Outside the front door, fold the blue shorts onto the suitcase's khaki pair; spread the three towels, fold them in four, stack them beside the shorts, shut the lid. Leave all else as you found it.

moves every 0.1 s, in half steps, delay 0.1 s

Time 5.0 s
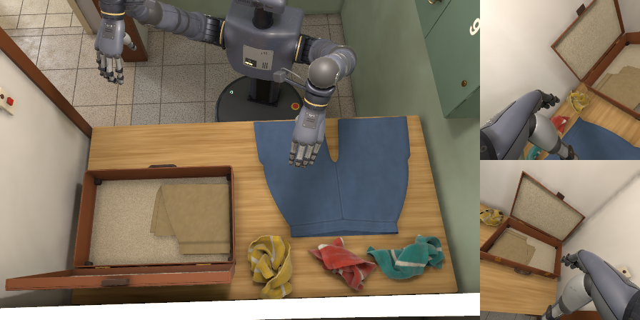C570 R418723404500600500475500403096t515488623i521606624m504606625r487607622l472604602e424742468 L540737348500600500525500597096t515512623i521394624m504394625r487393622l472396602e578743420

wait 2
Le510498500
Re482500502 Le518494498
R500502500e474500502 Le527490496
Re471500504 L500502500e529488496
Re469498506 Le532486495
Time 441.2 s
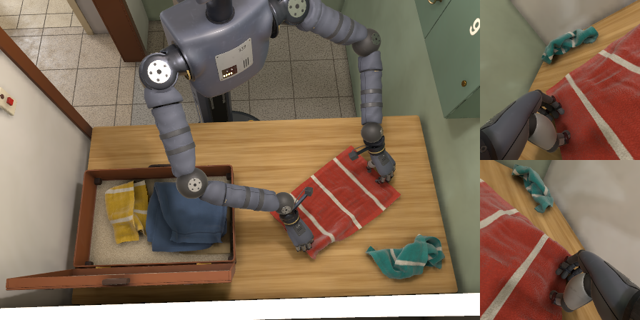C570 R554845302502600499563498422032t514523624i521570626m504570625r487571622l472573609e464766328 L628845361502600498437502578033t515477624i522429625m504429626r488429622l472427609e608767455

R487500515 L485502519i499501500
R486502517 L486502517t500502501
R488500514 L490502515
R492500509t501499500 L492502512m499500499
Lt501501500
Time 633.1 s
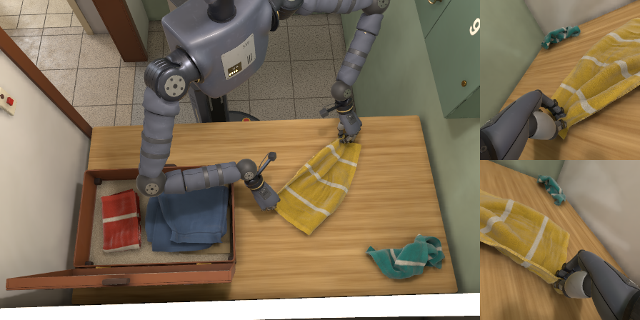C570 R527842335506599510566503425000t514545624i522554627m503551626r488547622l472549609e429780333 L599841399490599495434497575000t516456624i523443626m510441627r488451622l473449610e612746481

R507470490499500494500 L507470493497500498500
R508466488499500494500 L507466493495500497500e503482507
R507464490500500493500 L508464491495500497500
R505464489500500493500 L510464492497500498500
R507462490500500493500 L507464493497500498500
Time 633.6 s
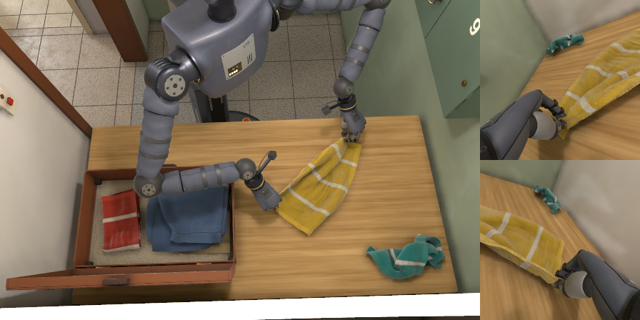C570 R529834333512599509566499424000t514545624i522554627m503551626r488547622l472549609e428778331 L601833396493599492434501575000t516456624i523443626m510441627r488451622l473449610e613742482

R506456492 L506458494
R504450493 L505452496
R503446495 L505448496
R502444497e505476479 L502444497502500501500
R502442497502500501500 L503442499
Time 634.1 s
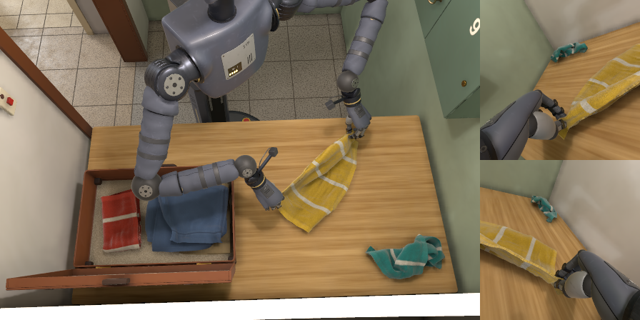C570 R530821332514599509565497424000t514545624i522554627m503551626r488547622l472549609e428774329 L603821395494599491434503575000t516456624i523443626m510441627r488451622l473449610e613737486

R502442497503498502500 L501442498502502501500e499470512
R501440498 L503440499503502502500e499468509
R501442498502500501500 L501440498503500502500
R501442498502500501500 L501442498
R500442500503500502500 L502442501502500501500
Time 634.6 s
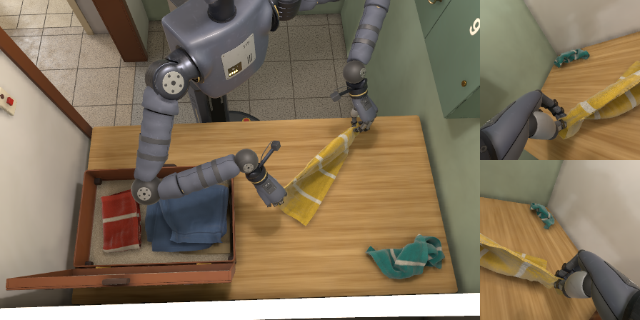C570 R531806331513599511566499425000t514545624i522554627m503551626r488547622l472549609e430768324 L603805395493599493434501575000t516456624i523443626m510441627r488451622l473449610e613730489

R497440501503500502500 L502440501503500502500
R497442501503500502500 L499442502504500505500
R497442501505500503500 L498442503504500505500
R498442503504500505500 L497442505505500503500
R498442503504500505500 L498442503505500503500
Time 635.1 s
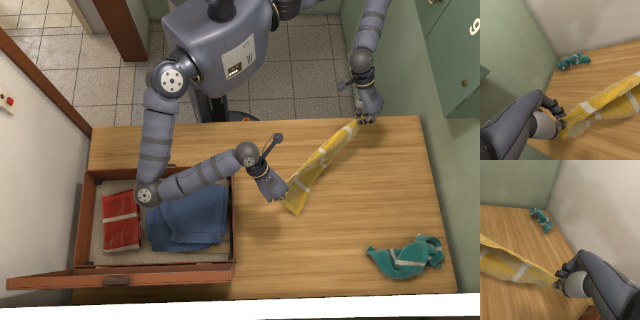C570 R530790332511598514566503425000t514545624i522554627m503551626r488547622l472549609e433763320 L603790395490599495434497575000t516456624i523443626m510441627r488451622l473449610e612725493

R498444503 L498444503
R499454502503500502500 L498452503503502502500e497478505
R497466501e509480490 L499466502
R498482499 L500482500502500501500
L500494500
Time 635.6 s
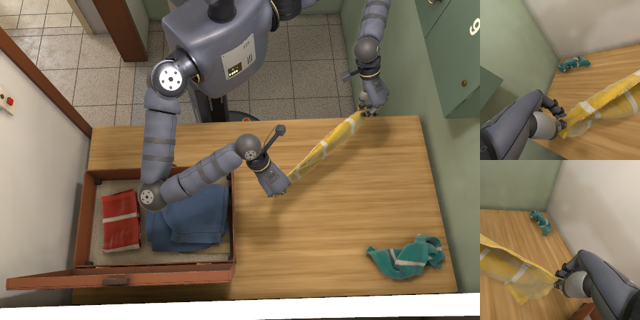C570 R530778333509598516566506425000t514545624i522554627m503551626r488547622l472549609e438758316 L602778396488599498434494575000t516456624i523443626m510441627r488451622l473449610e611720494

hold
hold
hold
hold
hold
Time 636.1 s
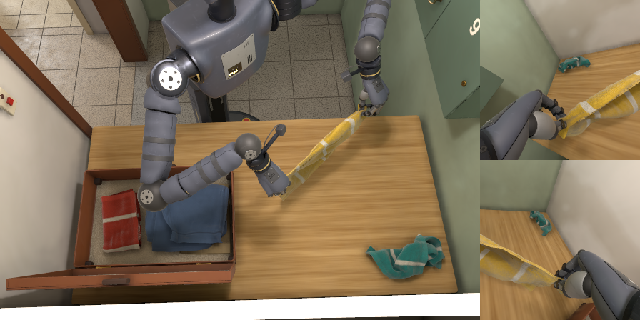C570 R530778333508598516566507425000t514545624i522554627m503551626r488547622l472549609e438757316 L602778396488599498434493575000t516456624i523443626m510441627r488451622l473449610e611720494

hold
hold
hold
hold
hold
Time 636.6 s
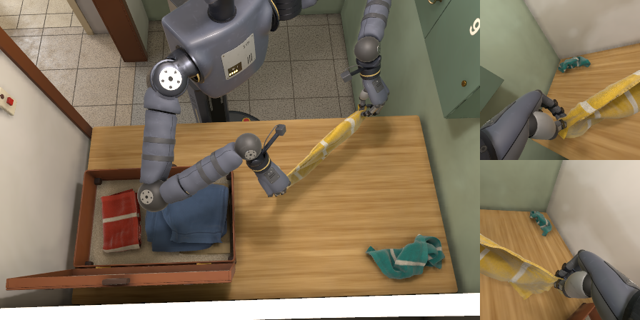C570 R530778333508598516566507425000t514545624i522554627m503551626r488547622l472549609e438757316 L602778396488599498434493575000t516456624i523443626m510441627r488451622l473449610e611720494

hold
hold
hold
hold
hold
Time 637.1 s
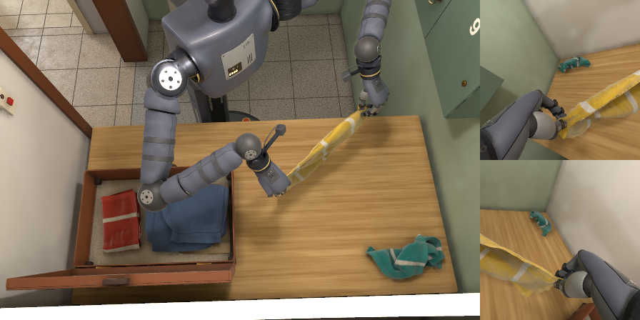C570 R530778333508598516566507425000t514545624i522554627m503551626r488547622l472549609e438757316 L602778396488599498434493575000t516456624i523443626m510441627r488451622l473449610e611720494

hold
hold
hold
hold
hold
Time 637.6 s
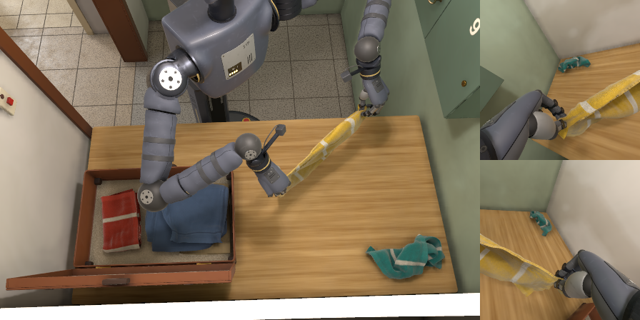C570 R530778333508598516566507425000t514545624i522554627m503551626r488547622l472549609e438757316 L602778396488599498434493575000t516456624i523443626m510441627r488451622l473449610e611720494

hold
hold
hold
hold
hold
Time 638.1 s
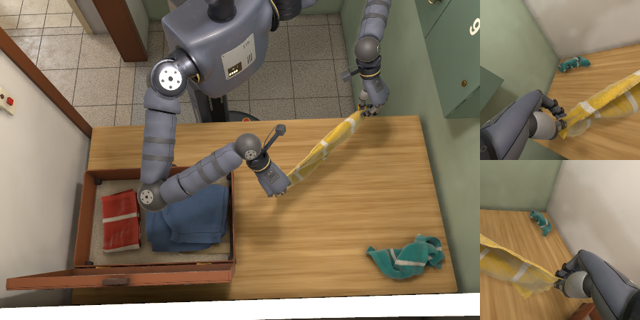C570 R530778333508598516566507425000t514545624i522554627m503551626r488547622l472549609e438757316 L602778396488599498434493575000t516456624i523443626m510441627r488451622l473449610e611720494

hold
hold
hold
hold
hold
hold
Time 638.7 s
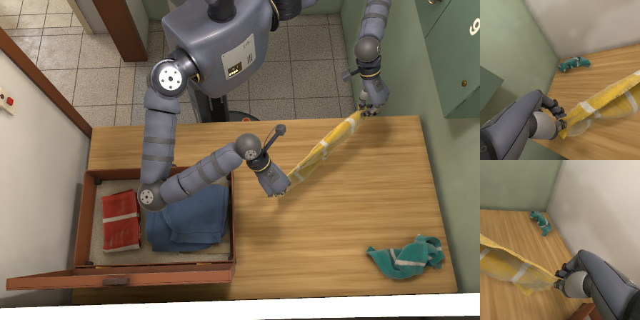C570 R530778333508598516566507425000t514545624i522554627m503551626r488547622l472549609e438757316 L602778396488599498434493575000t516456624i523443626m510441627r488451622l473449610e611720494

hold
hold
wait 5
R502506497502500501500 L504506498501500503500
R504514493503500502500 L506514494502500504500
R507524490507500504500 L508522491505500503500
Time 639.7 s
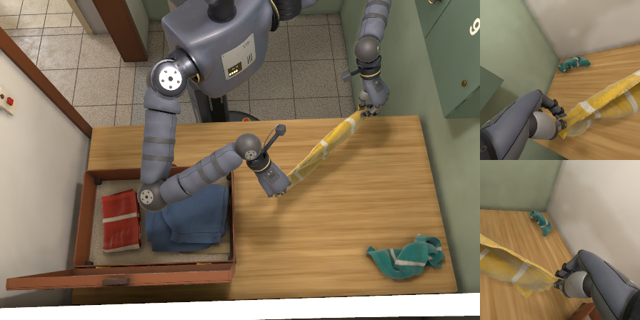C570 R530778332508598516566507425000t514545624i522554627m503551626r488547622l472549609e439758316 L602778396487599499434493575000t516456624i523443626m510441627r488451622l473449610e611720494

R509530487507500504500 L511528488507500504500
R513532485506500506500 L514530483506500506500
R515530481504500505500 L518530481504500505500
R520530477 L520530477
R523532472 L524530475
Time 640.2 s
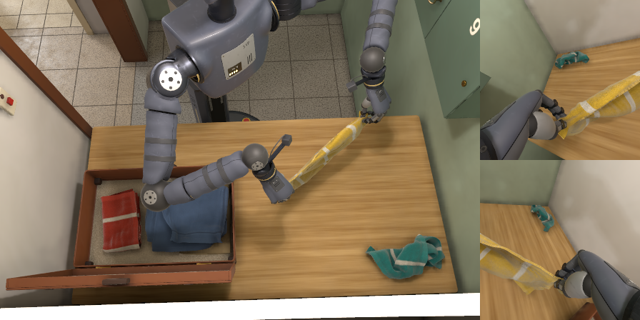C570 R533785329504598521565514425000t514545624i522554627m503551626r488547622l472549609e440760317 L605785392483598503435486575000t516456624i523443626m510441627r488451622l473449610e613721488

R525532471 L526530472
R526530469 L527530470
R527532467 L528532469
R528534466 L528534469
R528536466 L530536467
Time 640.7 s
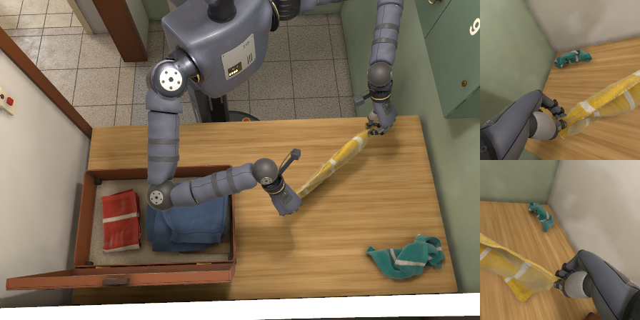C570 R540793321503598521565514425000t514545624i522554627m503551626r488547622l472549609e444762318 L612793385483598503435486574000t516456624i523443626m510441627r488451622l473449610e615723480

R528538466 L531536465
R528540466 L530536467
R529540464 L530536467
R529538464 L531538465
R528538466 L530538467
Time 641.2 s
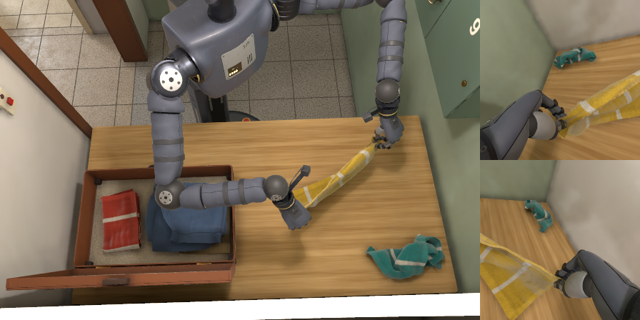C570 R547803312503598522565514425000t514545624i522554627m503551626r488547622l472549609e449765319 L620803376483598503435486575000t516456624i523443626m510441627r488451622l473449610e616727470

R522532471 L525530474
R515522478e514498500 L518522481
R507512490 L509510490
hold
R498502499500500500500
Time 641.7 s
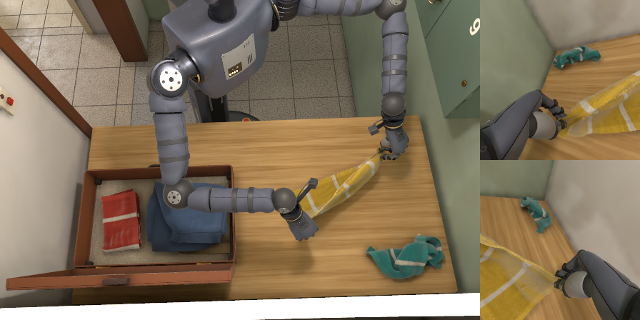C570 R553809306504598522565514425000t514545624i522554627m503551626r488547622l472549609e454766320 L625810369483598503435486574000t516456624i523443626m510441627r488451622l473449610e616730462

hold
hold
hold
hold
hold
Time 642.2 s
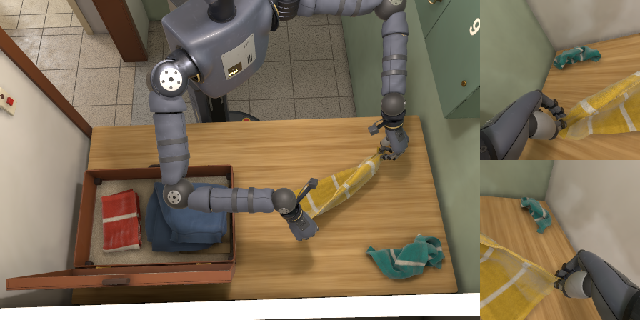C570 R553810306504598522565514426000t514545624i522554627m503551626r488547622l472549609e454766320 L625809369483598503435486574000t516456624i523443626m510441627r488451622l473449610e616730462

hold
hold
hold
hold
R499490502498496496500 L499496502498498499500
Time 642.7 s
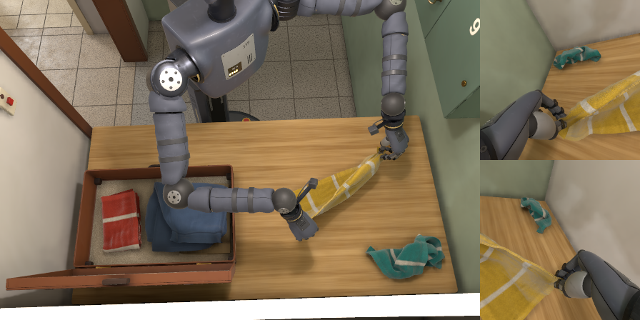C570 R553809306504598522565514426000t514545624i522554627m503551626r488547622l472549609e454766320 L625809369483598503435486574000t516456624i523443626m510441627r488451622l473449610e616730462

R499476502496492495500 L497490501496494502500
R499460504494488491500 L496484499493490503500
R501450506492484487500 L493480500489488502500
R503444507492484487500 L491478499489486502500e500494517
R503442509492482487500 L491478499488486504500e500492510
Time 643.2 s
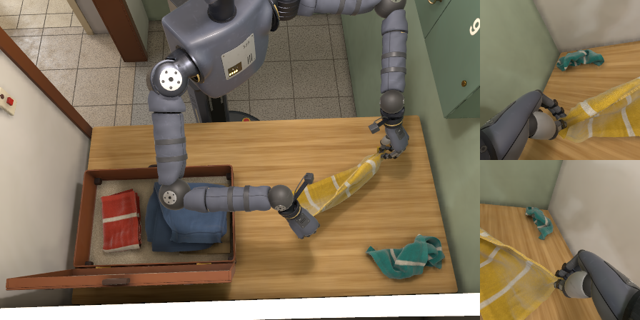C570 R553802307508598518572506431000t514545624i522554627m503551626r488547622l472549609e451764319 L624806369482598497430489571000t516456624i523443626m510441627r488451622l473449610e616730465

R503442507493482486500 L492478497488486504500
R503444507493482486500 L491478499491488503500
R503444507492484487500 L491478499491488503500
R503444507492484487500 L491478499488486504500
R504446508492482487500 L488480497488486504500
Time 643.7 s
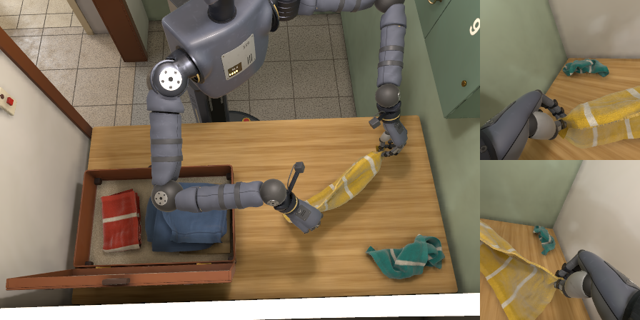C570 R555786309518598512582492443000t514545624i522553627m503551626r488547622l472549609e447761317 L622800368480597485422494562000t515456624i523443626m510440627r488451622l473449610e616728469

R503446509495482487500e488478492 L486484493489486502500
R504446508498480489500 L481490489488484504500
R506446509501478488500 L476494486487482505500
R508448510502478489500 L472500484487482505500
R508450510502480489500 L471500483486482503500
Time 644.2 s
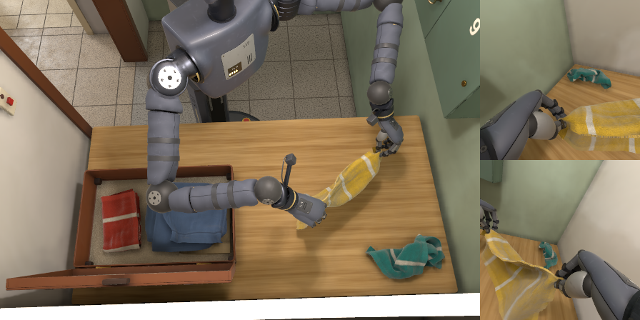C570 R556772311527595512589480459000t513545624i522553627m503551626r488547622l472549609e445756315 L617797366480593470414498550000t515456624i523443626m510440628r488451622l473449610e616730470

R508450513503480492500 L470502484486482503500
R508450513503478492500 L468500483485482504500
R507446512502478489500 L469500482485482504500
R507450512502480489500 L469500482485484504500
R509450511502480489500 L468502483486484503500
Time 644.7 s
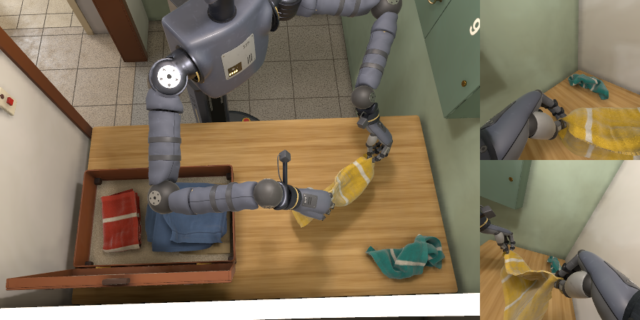C570 R559758314532593520593473477000t513545624i522553626m503551626r488547622l472549609e447752313 L610797360484588455406500535000t515456624i523443626m510440628r488451622l473449610e616736466

R509450511502478489500 L468502483488482504500e496520471
R508448510502478489500 L471502483487482505500e495516468
R508448510503478492500 L469504482485482504500
R508452513503478492500 L465506481486482503500
R511452512503480492500 L462506481486482503500
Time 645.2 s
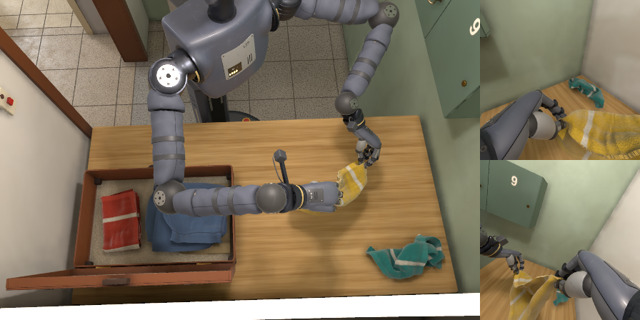C570 R561744317535589529594465495000t513545624i522553626m503551626r488547622l472549609e453749312 L601797355489581442402500519000t515455623i523443626m510440628r488451622l473449610e615742459

R510454509503480495500 L459508479486482500500
R510454509504478498500 L457512478486482500500
R512456511504478498500 L457514478486482500500
R512456511505478496500 L457514478484482499500
R512454511505478496500 L454512479484482499500e464558457
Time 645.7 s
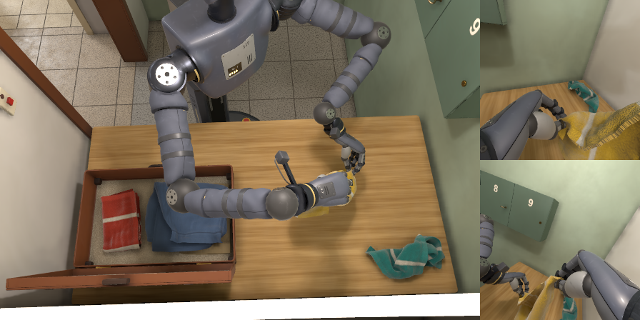C570 R564731321532587538591461512000t513545624i522553626m503551626r488547622l472549609e463744312 L591799349499572431400501502000t515455623i523443626m510440628r488451622l473449610e610753448

R512454511504478498500 L454512479486482500500e455568463
R512456511504480498500 L454514479486482500500e449570465
R512458511504480498500 L456514480487482498500e446566469
R509464508502484497500 L465510484488486499500e452552475
R506472506502488497500 L475506488491490499500e465536484
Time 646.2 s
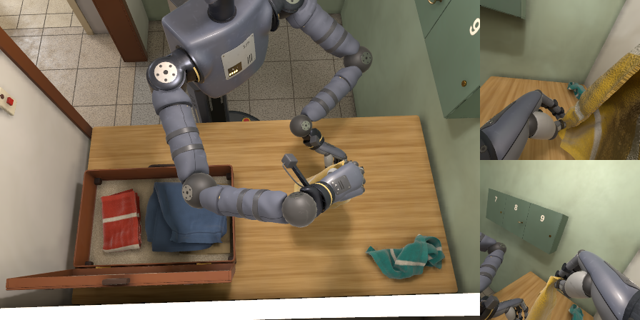C570 R567719324526584547586458528000t513545624i522553626m503551626r488547622l472549609e475736314 L579802342512562422401501485000t514455623i523443626m510440628r488451622l473449610e598770437

R502486504 L487504494
R501494503500498500500
hold
L499502502
Lt507460474
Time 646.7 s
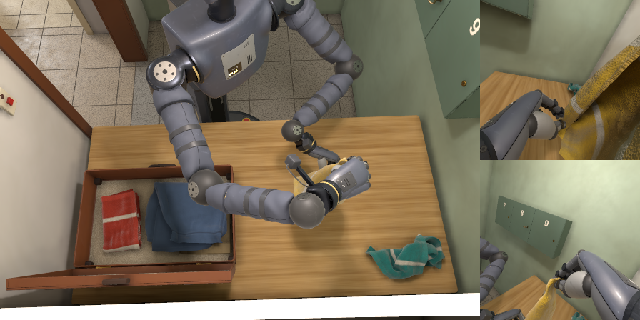C570 R568716325524584549584457533000t513545624i522552626m503551626r488547622l472549609e478733315 L576803341516559421402500481000t514455623i523443626m510440628r488451622l473449610e593774435

Lt505472484i497515493m495514493r499494501l498494501
Lt502503498i498495499m495497497r499485501l496483502
Lt501529502i498480500m496485498r500473501l499472500
Lt502534502i499477500m498485498r500474499l501479499
Lt501534500i500480499m499481499l502488499
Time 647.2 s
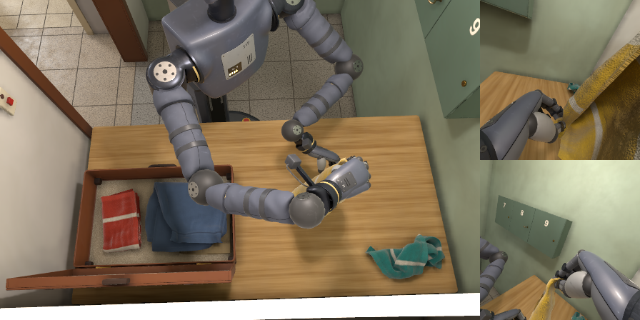C570 R568716325524584549584457532000t513545624i522553626m503551626r488547622l472549609e478733315 L576803341516559421402500481010t515461623i521436625m505436626r487436623l470433611e593774435

Lt500513499i500492499m499491499l502493499
Lt500502499i500499500m500496500l501495499
Lt500496501
hold
Lt500498500i500501500
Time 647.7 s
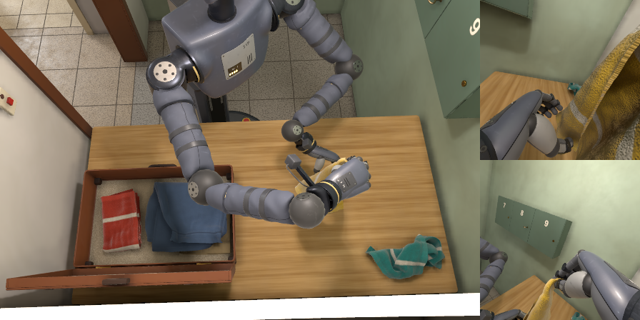C570 R568716325524584549584457532000t513545624i522553626m503551626r488547622l472549609e478733315 L576803341516559421402500481054t515488624i521419625m504419625r487419622l472417609e593774435

hold
hold
L498492511e496510509
L495484521e494520523
L495480528e491524528
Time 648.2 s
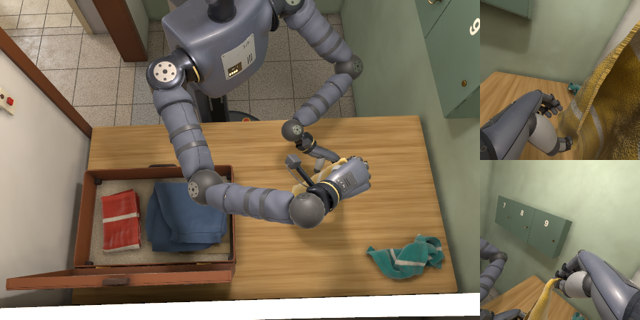C570 R568716325524584549584457532000t513545624i522553626m503551626r488547622l472549609e478733315 L576803341516559421402500481052t515486624i521419625m504420625r487419622l472417609e593775436

L494478530e491524528
L495480528e489524527
L495480525e488524525
L494480527e486522524
L494480527e485522526
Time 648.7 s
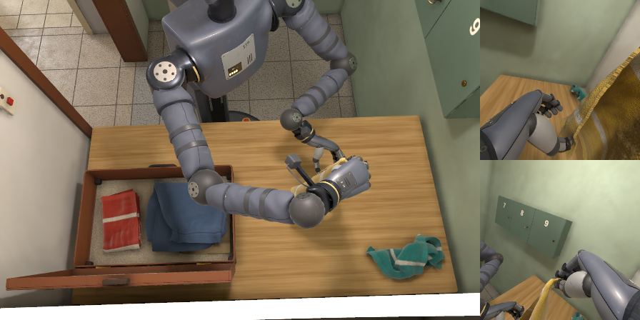C570 R568716325524584549584457532000t513545624i522553626m503551626r488547622l472549609e478733315 L574797349516559421402500481052t515486624i521419625m504420625r487419622l472417609e591782443

L494480527e483524525
L494480527e483522522
L498488518e488514514
hold
L500500500
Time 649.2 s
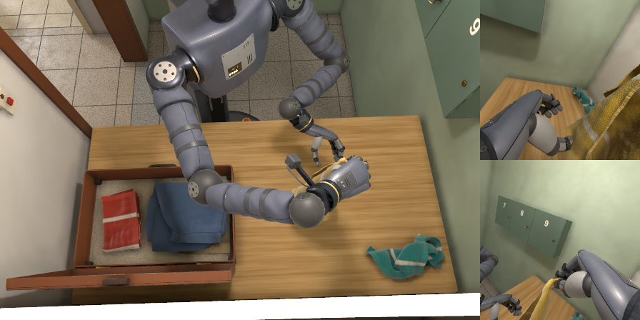C570 R568716325524584549584457532000t513545624i522553626m503551626r488547622l472549609e478733315 L573792356516559421402500481052t515486624i521419625m504420625r487419622l472417609e587787449

hold
hold
hold
hold
hold
